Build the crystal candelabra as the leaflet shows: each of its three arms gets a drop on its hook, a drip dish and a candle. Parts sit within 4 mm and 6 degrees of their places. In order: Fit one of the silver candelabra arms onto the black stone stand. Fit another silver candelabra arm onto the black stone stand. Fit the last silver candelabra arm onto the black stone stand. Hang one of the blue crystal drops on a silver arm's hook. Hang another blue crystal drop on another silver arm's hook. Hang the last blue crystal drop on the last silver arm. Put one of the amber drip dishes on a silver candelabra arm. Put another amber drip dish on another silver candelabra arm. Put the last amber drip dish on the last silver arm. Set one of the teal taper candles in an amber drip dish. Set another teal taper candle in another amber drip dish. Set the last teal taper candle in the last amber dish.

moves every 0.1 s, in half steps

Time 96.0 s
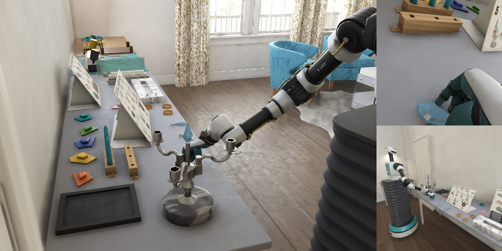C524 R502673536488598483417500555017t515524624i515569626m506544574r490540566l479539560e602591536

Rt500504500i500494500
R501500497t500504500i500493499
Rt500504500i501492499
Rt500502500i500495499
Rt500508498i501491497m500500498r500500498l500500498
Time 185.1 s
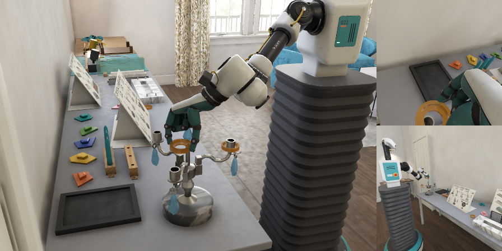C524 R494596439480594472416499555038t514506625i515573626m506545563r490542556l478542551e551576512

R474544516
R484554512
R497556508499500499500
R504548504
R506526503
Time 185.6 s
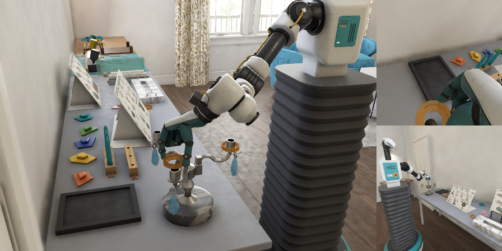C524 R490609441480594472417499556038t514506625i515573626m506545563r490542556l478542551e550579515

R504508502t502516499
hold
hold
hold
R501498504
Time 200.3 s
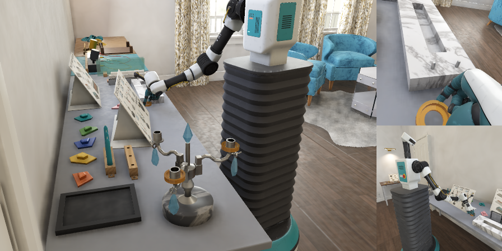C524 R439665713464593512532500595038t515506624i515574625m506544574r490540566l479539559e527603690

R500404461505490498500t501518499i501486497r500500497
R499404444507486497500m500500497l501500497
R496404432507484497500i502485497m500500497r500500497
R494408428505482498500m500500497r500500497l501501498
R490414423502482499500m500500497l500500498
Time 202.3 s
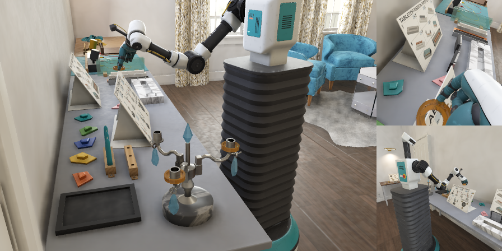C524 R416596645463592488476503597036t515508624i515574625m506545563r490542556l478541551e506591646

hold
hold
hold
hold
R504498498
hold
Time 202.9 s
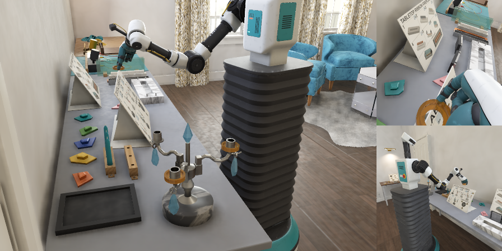C524 R416596645463592488476503597036t515508624i515574625m506545563r490542556l478541551e506591646

hold
R504496500
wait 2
B500501503
B500504511
B501508523
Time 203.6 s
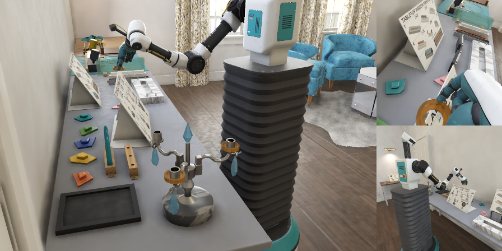C524 R416596643463592488475503597036t515508624i515574625m506545563r490542556l478541551e506591645

B501513536
B502518548
B502521557
B502524566
B501526573
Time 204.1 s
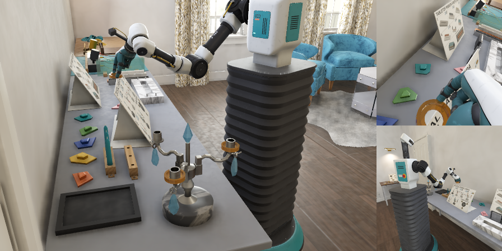C524 R419596609466592482461503592036t515508624i515574625m506545563r490542556l478541551e509591622

B502528578
B502530581
B502530582
B501530581
B501528577
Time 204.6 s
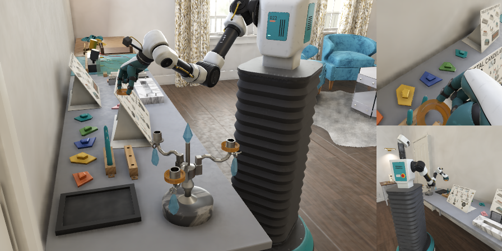C524 R442596545473592473435503576036t515508624i515574625m506545563r490542556l478541551e522591588

B501526572
B501523565
Rt502516499i501485497r500501499 B502520557
B502516545
B501512534
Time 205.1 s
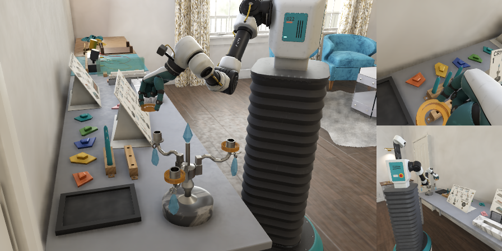C524 R469596505479592467420503559036t516508625i515574625m506545563r490543556l478541551e537591565

B500508522
hold
hold
R501496503
hold
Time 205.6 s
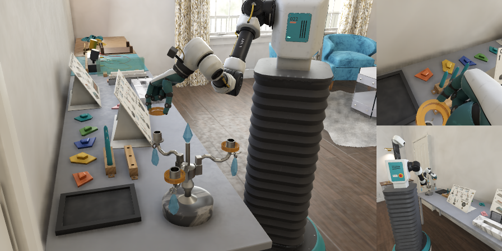C524 R474596500481592466417503556036t516508625i515574625m506545563r490543556l478541551e540591561

hold
Rt500516499
hold
hold
hold
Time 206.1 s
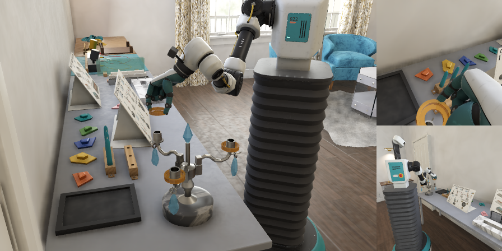C524 R475596499481592466417503556036t516508625i515574625m506545563r490543556l478541551e541591561

hold
hold
R493508508502500501500
R484524511503500499500
R487546508503500497500
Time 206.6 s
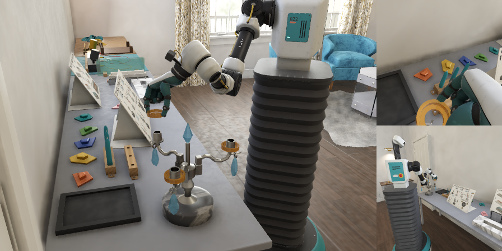C524 R473598500481593467417503556036t516508625i515574625m506545563r490543556l478541551e540592563

R500556500503498497500t499516498
R510558495501498496500
R512546496
R507526498
R504508499500500500500
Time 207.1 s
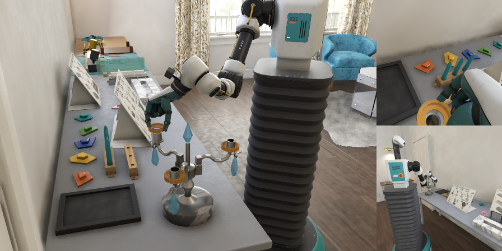C524 R473611500483593468417504555036t514508624i515574625m506545563r490543556l478541551e541595565

hold
hold
R504498501
R504502501499500502500
R504504501
R504506501
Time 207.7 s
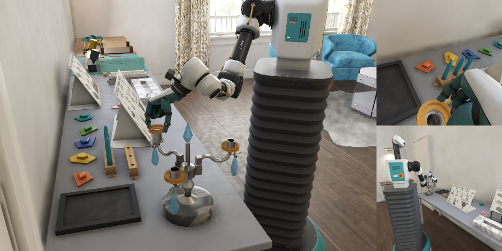C524 R473612499483593468417504555036t514508624i515574625m506545563r490543556l478541551e542595566

R502504501499500502500
R502506501
R502504501
R504504501t502515499
hold
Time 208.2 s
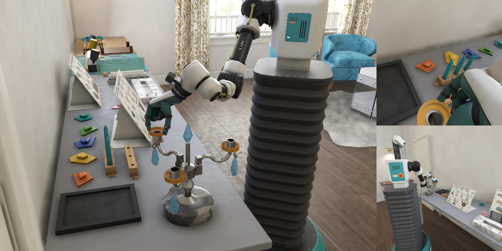C524 R473614499482593468417503555036t514508624i515574625m506545563r490543556l478541551e542596566

hold
hold
R503506503
R503514503
R504520501
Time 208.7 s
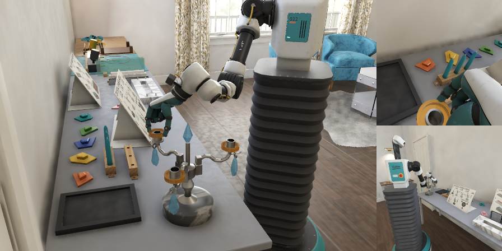C524 R474616500482593468417503555036t515508624i515574625m506545563r490543556l478541551e542596567

R504516501
R504514501
R504508501t500512499i502489498
R502502501t500504500i501496500
R502498501t500499500i500501500
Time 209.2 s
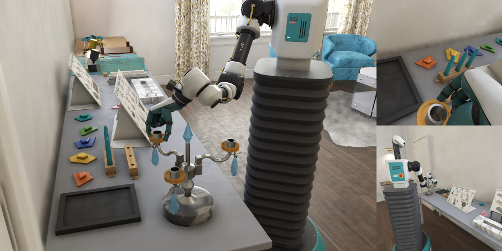C524 R474620499482593468417503555037t515508624i515574625m506545563r490543556l478541551e543597567

Rt500497500i499503500
Rt500495500i499505500
Rt500492500i500514500m500499505r500499504l500500503
Rt500496500i500512500m500498507r500499503l500499503
Rt500502500i500507499m500499509r500498507l501498506
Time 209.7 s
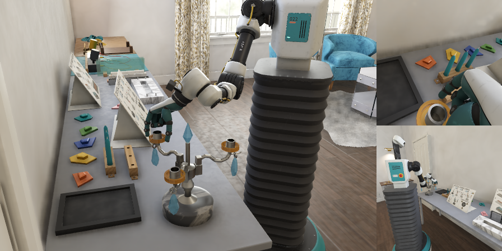C524 R474620499482593468417503555050t515501624i514587626m506543567r490542558l478541553e543597567

Rm500500506r500499504l500499503
Rm500501504
Rt500502500i501500500r500500502l500500502
hold
Rm500500501r500500502
Rr500500502l500500502
R504486501
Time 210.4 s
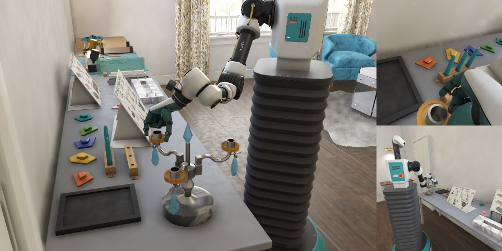C524 R474620499482593468417503555046t515505624i515588625m506544574r490541565l478540559e543597567

R504468501r500500502
R502454501l501499501
R501452503
R501460503
hold
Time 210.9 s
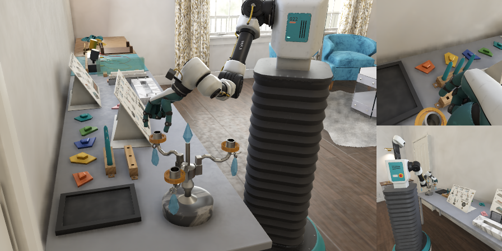C524 R474611499482593468417503555046t515505624i515588625m506544574r490541566l479539560e542595566

hold
R504498501
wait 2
Rt500498501i501503501m500500504
Rt500493501i503509501m499504522
Rt500487500i506513500m498526543
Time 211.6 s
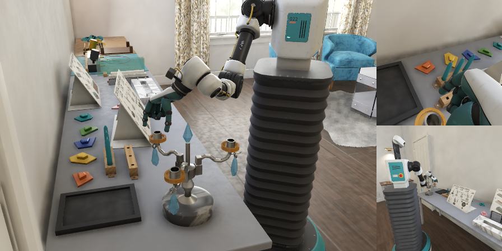C524 R474611499482593468417503555054t515500625i517595626m506544588r490541566l479539560e542595565

Rt500486498i506511499m499552544
Rt500490498i505508499m501553528
Ri503505499m502538509
Rm502518500
hold
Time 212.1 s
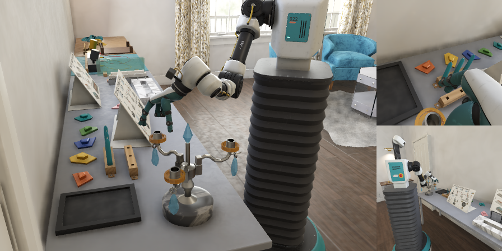C524 R474611499482593468417503555096t515488623i523606624m506603626r490541566l479539560e542595565

hold
R481476519501496503500t500505501i500495501m500494500
R458460539501492504500t500511501i500488501m500487500
R431464557501486509500t500515501i500487501m500488500
R416488565505484510500t500513500i500489500m500488500
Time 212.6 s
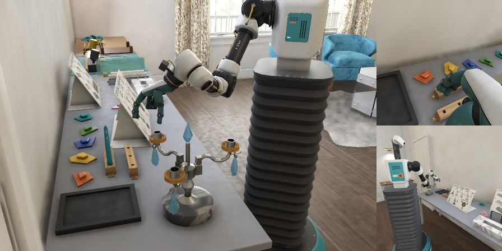C524 R464606507481593468413499550078t515501624i523593626m507594625r490541566l479539560e535595571

R407516566511484512500t500512500i500489500m500488500
R406534562511488510500t500513500i500489500m500488500
R412546557511488510500t500514500i500489500m500488500
R413548560511488510500t500512500i500489500m500488500
R416546565513486511500t500509500i500489500m500490500
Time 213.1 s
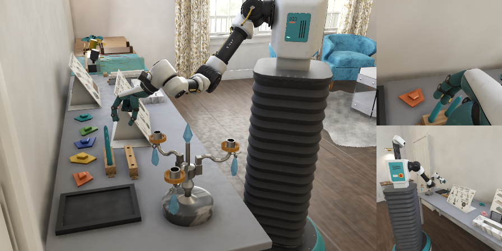C524 R443615520477594474409489540045t515518624i523578626m507577625r490541566l479539560e521595587

R414542571513484511500t501502500i500498500m500498500r500500499l500500499
R419536579517482512500t500501500i500496500m500497500
R429530588520482511500t500501500
R441522596524486510500t500507499i500494499m500495499r500500498l500501499
R451518604526490511500t500502500i500498500m500499500r500500501l500500501
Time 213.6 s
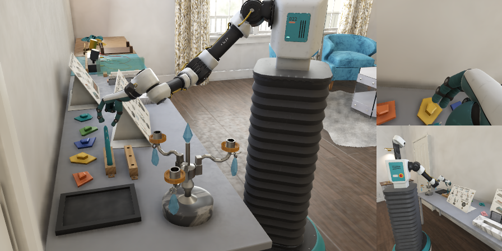C524 R422625543471595487406475523030t515524624i523569625m507569625r490541565l479539559e512591605

R459518606529492509500l500500501
R466522605529496507500i500501500
R474530586525498506500
R484538562517500506500
R494526532510500503500
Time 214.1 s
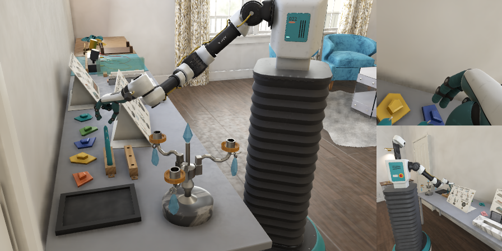C524 R414632564466594504407466514032t515523624i524570625m507570625r490540566l479539560e509588618

R501510511
hold
hold
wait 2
R501496498
hold
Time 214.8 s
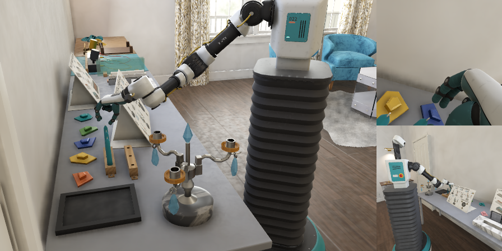C524 R414633565466594506407466514032t515523624i524570625m507570625r490540566l479539560e509588618

hold
hold
R504512499
R504530499
R503548497
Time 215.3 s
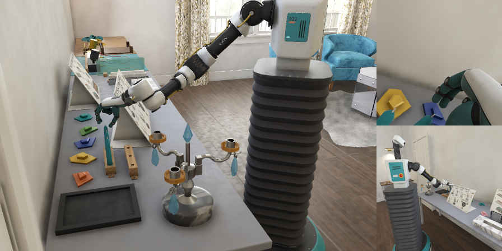C524 R414637565466594506407466514032t515523624i524570625m507570625r490540566l479539560e510590617

R503552497
R503550499
R504540499t500505500i500496500m500495500
R504526501
R502512501t500505500i500496500m500495500
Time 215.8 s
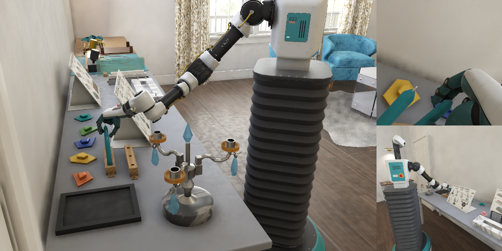C524 R414648565466594506407466514024t515527624i524567625m507566625r490540566l479539560e514593611

R502504501t500505500i500496500m500495500
Rt500504500i500496500m500495500
Rt500504500i500496500m500495500
Rt500504500i500496500m500495500
Rt500500499i500496500m500497500
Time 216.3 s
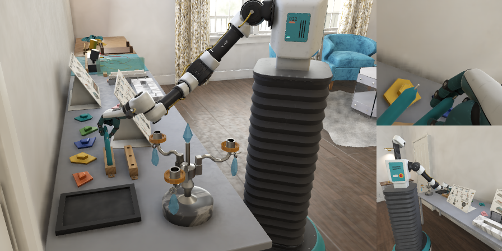C524 R414649564466594506407466514014t515532625i524561625m507560626r490540566l479539560e514594610

Rt500499500i500495500m500500499
Ri500495500m500501499
Rt500501500i500499500m500499500
Rt501508498i499499499m499496499r500500499l500500499
R502484501t501510497i499498498m499494498r500500497l501500497
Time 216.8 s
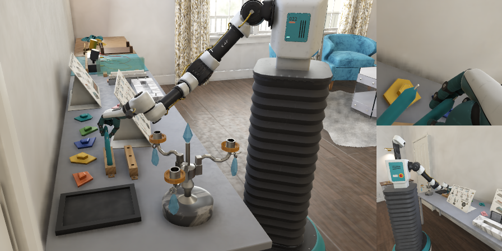C524 R414649565466594506407466514013t515531624i523559625m506559625r490541566l479539559e514594610

R502462501t501508498m500496499
R502442501t500508498i500496499m500496499r500500497
R502436501t500509498i499495499r500500497l501500497
R502450501m500495498
R502472501t501510497i499495498m500494497r500500497
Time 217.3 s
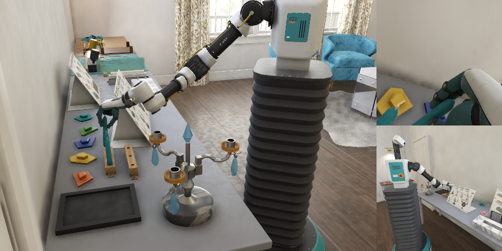C524 R414638565466594506407466514011t515532624i523558625m506558625r491540561l480539555e511590616

Rt501511497r499500497l500500498
Rl500500498
R503496499t501512497i499495499r500501497
R508494496t501512496r500501498l500501498
R532484487503500499500r500501498
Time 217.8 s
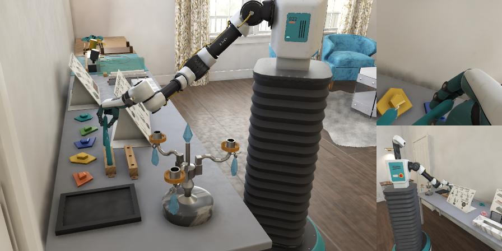C524 R415637564466594506407466514010t515532624i524558625m506558625r490541558l479540552e511590616

R557472474505498497500t501513496r500501499
R578462456508496494500i499494498m499494498l500501499
R584458441508494494500t501514496m499493498r500501499
R575452419506492494500r499501499
R560450408506490496500r499501499l500501500
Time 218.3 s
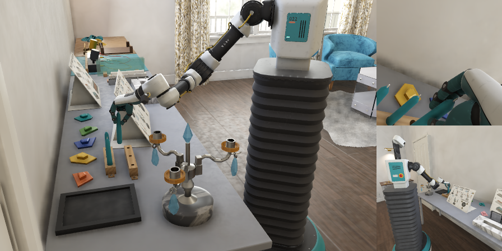C524 R432628551469595509405469508010t515533624i524558625m506557625r490542556l478541551e515594614

R545442401503488497500
R541436406501486496500
R542426417499484497500
R547418427497484497500
R556410438495484496500
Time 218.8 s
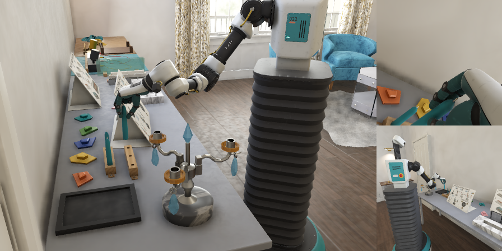C524 R443612530471596506404471496010t515533624i524558625m506557626r490542556l478542551e520596596

R564408445495482496500
R571414452495482496500
R573420450496482494500
R576428443494482494500
R575434432494482494500
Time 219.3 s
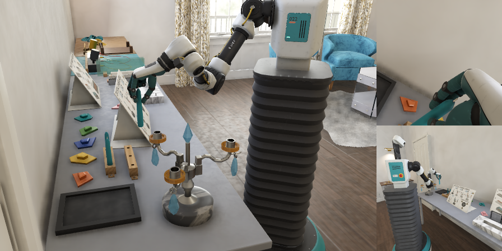C524 R460593516475597497405475483010t515533624i524558625m506557626r490543556l478542551e525596584

R574444421495484496500
R570454420495486496500
R560480431497488497500
R545502447496492499500
R526510473498494499500
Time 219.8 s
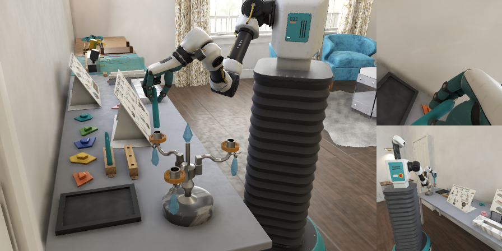C524 R474587499478597492406476474010t515533624i524558625m506557626r490543556l478542551e538594567

hold
R501498503500500500500
R501498503
Rt500514496i499493498m500493497r500501500
hold
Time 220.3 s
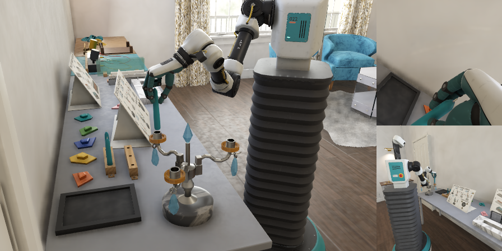C524 R475588499478597492406476474010t515533624i524557625m506557626r490543556l478542551e539594566

hold
hold
R503496503
hold
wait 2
R503502503
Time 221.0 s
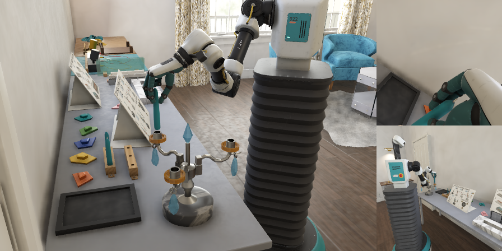C524 R475588499478597492406476474010t515533624i524557625m506557626r490543556l478542551e539594566

R503508503498498499500
R501510503
R501506503
R501504503
R504504501
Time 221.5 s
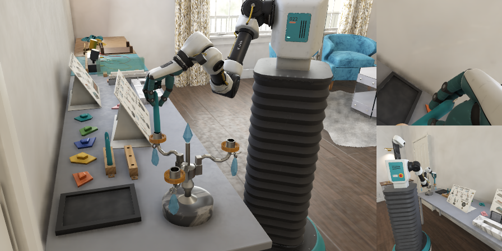C524 R475590499478597491407477473010t515533624i524557625m506557626r490543556l478542551e539595568

R504506501
R504506501
hold
hold
hold
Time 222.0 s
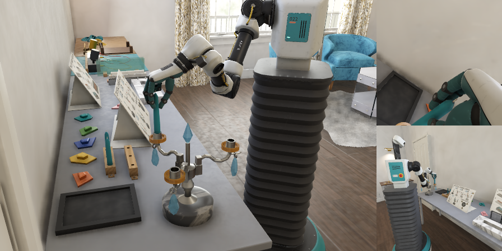C524 R475592499478597491407477473010t515533624i524557625m506557625r490543556l478542551e539596569

R502506501
R502514501499500497500
R502520501
R502516501
R502512501
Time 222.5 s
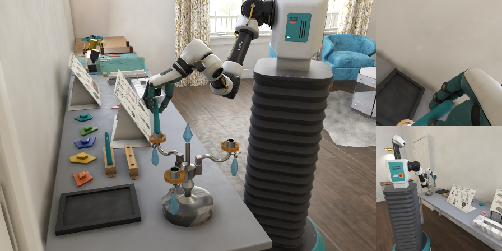C524 R474596499479597490406478473010t515533624i524557625m506557626r490543556l478542551e539597570

R504506501t501511497i498495498m500495498
Rt500504499i499498499m500498499
R504498501t500499500i500501500m500501500
Rt500497500i501503500m500503500
Rt500495500i500505500m500505500
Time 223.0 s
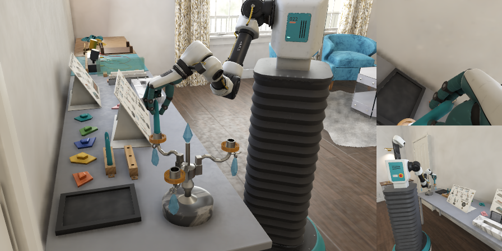C524 R475597499479597490406478473013t514530625i524558625m506559626r490543556l478542551e540598571

Rt500490500i501513500m500513500r500498503l501498502
Rt500494500i500510500m500510500r500499503l501497503
Rt501498500m500506500r500498507l500499504
Ri499501500r500500504l500499503
Rr500500503
